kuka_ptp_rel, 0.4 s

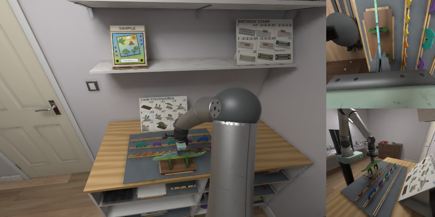R joints 17 27 19 116 -13 39 -79, 490 -12 965, 0 0 -100, 100 -1 0, 3. Torso joints 571. Base. Camera 21 139 1603, 83 -10 -55, -12 -99 0

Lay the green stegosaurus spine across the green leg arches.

PTP_REL {A1 -0.43, A2 0.95, A3 -0.37, A4 0.23, A5 -0.54, A6 -1.14, A7 0.56}
GRIP(0.5)
